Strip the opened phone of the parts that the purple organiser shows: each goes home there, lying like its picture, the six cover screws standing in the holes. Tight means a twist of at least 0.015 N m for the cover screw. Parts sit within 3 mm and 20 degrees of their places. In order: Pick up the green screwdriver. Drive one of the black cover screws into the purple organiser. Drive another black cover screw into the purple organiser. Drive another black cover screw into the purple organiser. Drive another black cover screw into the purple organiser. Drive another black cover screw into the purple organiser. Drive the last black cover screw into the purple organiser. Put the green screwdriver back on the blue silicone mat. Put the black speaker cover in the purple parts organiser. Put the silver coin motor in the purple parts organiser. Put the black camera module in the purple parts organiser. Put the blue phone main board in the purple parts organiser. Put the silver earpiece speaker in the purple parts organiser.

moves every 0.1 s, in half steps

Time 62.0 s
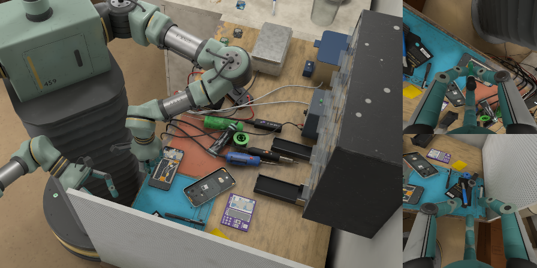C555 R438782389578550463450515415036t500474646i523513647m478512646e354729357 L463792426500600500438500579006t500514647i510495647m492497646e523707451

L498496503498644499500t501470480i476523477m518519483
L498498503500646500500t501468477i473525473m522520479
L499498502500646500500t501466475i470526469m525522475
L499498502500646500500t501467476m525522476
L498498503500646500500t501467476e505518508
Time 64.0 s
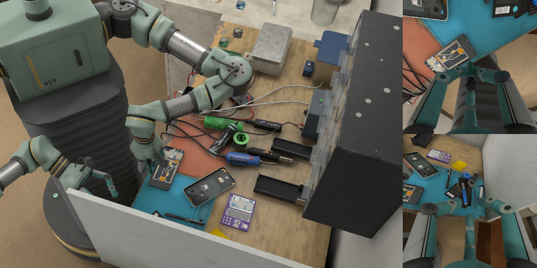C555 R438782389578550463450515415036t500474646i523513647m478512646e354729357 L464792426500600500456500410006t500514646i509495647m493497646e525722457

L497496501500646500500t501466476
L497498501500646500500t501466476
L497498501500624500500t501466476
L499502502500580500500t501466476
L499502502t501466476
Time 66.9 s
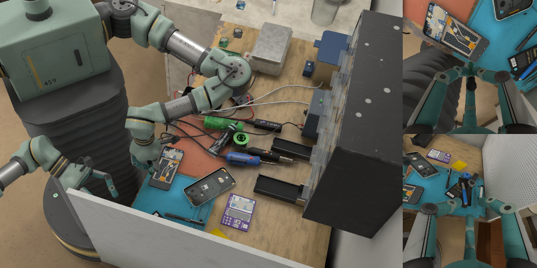C555 R438782389578550463450515415036t500474646i523513647m478512646e354729357 L463794426500600500569500428006t500514646i509495646m492497646e525720456

L499496502498354499500t501466475
L497496501500354500500t501466476
L497498501500354500500t501466476m524521477e497488493
L498498499500354500500t501466476
L500498500500354500500t501466476
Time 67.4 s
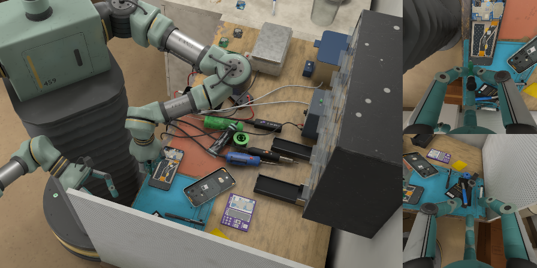C555 R438782389578550463450515415036t500474646i523513647m478512646e354729357 L463794426500600500593500536006t500514646i509495646m492497646e524717454

L500496500500354500500t501466476
L500498500500354500500t501466476
L500498500500354500500t501466476e499492497
L500498500500354500500t501466476
L499498502500354500500t501466476
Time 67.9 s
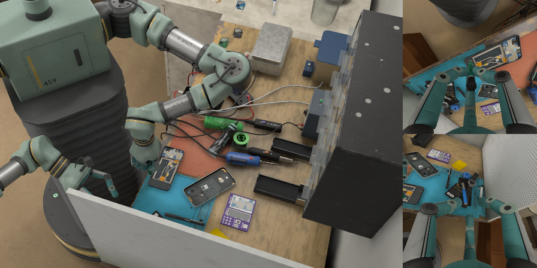C555 R438782389578550463450515415036t500474646i523513647m478512646e354729357 L463794426500600500514500599006t500514646i509495646m492497646e524714453

L501496503500354500500t501466476
L501496503500354500500t501466475
L501498503500354500500t501466475
L499496502500376500500t501466475e499490497
L499488502500420500500t501466475
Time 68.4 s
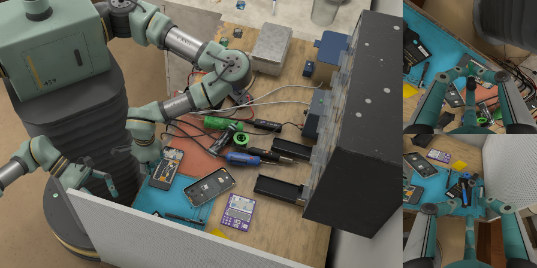C555 R438782389578550463450515415036t500474646i523513647m478512646e354729357 L464793426500600500421500561006t500514646i509495646m492497646e524710452

L499486502t501466475
Lt501467477i473526473m522520479
L499492502t501472482i479522481m515517486
L499496502t501473483i480521482m514517487
Lt501473483
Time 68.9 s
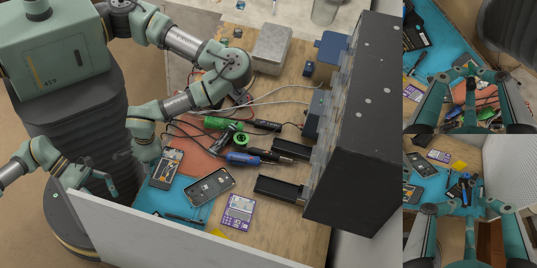C555 R438782389578550463450515415036t500474646i523513647m478512646e354729357 L464792426500600500412500548006t500515646i509495647m492497646e524709452

Lt501473483
L499498502500522500500t501472482
L499494502500566500500t501472482
L499494502500610500500t501472482
L496494502498636499500t501472482e504514505
L496496502500644500500t501470480i476523478m518518484
